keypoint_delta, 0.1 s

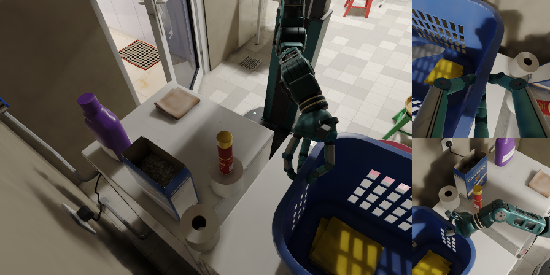R 180 535 285, -25 73 -64, -74 28 61, 11, tips 0 -20 151, 18 10 151, 0 0 149. Camera 782, -7 79 61, 100 9 0

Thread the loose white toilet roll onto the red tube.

R514499489492504507509498494t500513495i485488491m508493494
